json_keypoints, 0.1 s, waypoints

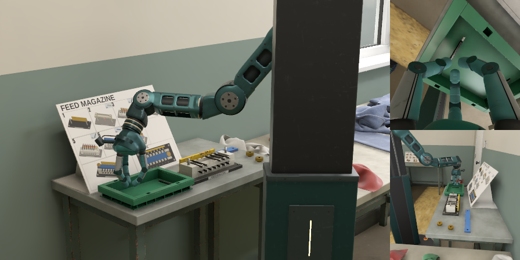R 95 505 59, -4 2 -100, 81 -58 -4, 14, tips 0 -16 152, 13 7 153, -13 8 152. Base. Camera -1674 256 707, 96 3 -27, 3 -100 0
{"arm": {"points": [99.5, 502.2, 179.1, 81.5, 515.1, 59.9, 109.0, 495.2, 58.5], "thumb": [0.0, -15.7, 152.3], "index": [12.9, 7.4, 152.6], "middle": [-13.3, 7.7, 152.2]}, "base": [0.0, 0.0, 0.000]}

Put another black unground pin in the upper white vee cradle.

{"arm": {"points": [99.2, 502.2, 173.5, 81.8, 514.6, 54.2, 108.8, 495.0, 52.9], "thumb": [0.0, -15.7, 152.4], "index": [13.1, 7.7, 152.8], "middle": [-13.5, 7.9, 152.4]}}
